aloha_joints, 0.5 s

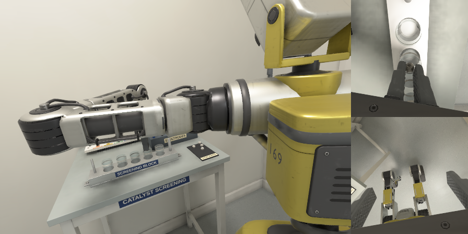R joints 136 33 -105 97 -51 97 -119, 384 -126 279, 0 0 -100, 0 -100 0, 110. L joints 86 118 -78 134 -83 95 -57, 210 433 82, 0 0 -100, -96 -29 0, 13. Torso joints 350. Base. Camera -318 195 346, 94 19 -27, 17 -98 -11
[1.503, 2.056, -1.370, 2.331, -1.449, 1.650, -0.988, 0.12, 2.380, 0.574, -1.832, 1.689, -0.885, 1.699, -2.071, 1.00, 0.350, 0.000, 0.000, 0.000]

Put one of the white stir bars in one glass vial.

[1.501, 2.051, -1.369, 2.336, -1.450, 1.648, -0.978, 0.11, 2.380, 0.574, -1.832, 1.689, -0.885, 1.699, -2.072, 1.00, 0.350, 0.000, 0.000, 0.000]
